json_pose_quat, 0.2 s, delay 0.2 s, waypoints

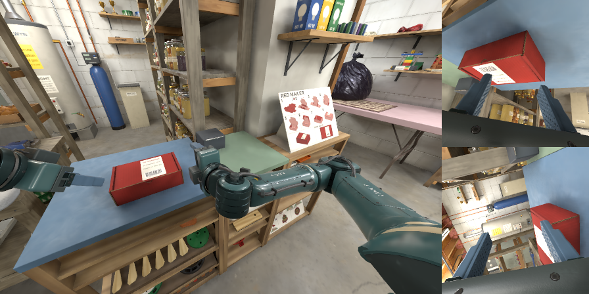R 481 -84 151, 97 14 -21, -20 -3 -98, 70. L 476 190 155, 56 -35 -75, 53 85 0, 65. Base. Camera 114 -30 406, 81 -29 -51, -34 -94 0
{"right": {"position": [0.481, -0.084, 0.151], "rotation": [0.477, -0.586, 0.509, -0.411], "gripper": 0.070}, "left": {"position": [0.476, 0.190, 0.155], "rotation": [0.341, 0.258, 0.899, -0.095], "gripper": 0.065}, "base": [0.000, 0.000, 0.000]}

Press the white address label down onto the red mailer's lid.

{"right": {"position": [0.482, -0.087, 0.153], "rotation": [0.475, -0.588, 0.510, -0.411]}, "left": {"position": [0.473, 0.197, 0.158], "rotation": [0.339, 0.258, 0.900, -0.095], "gripper": 0.069}}
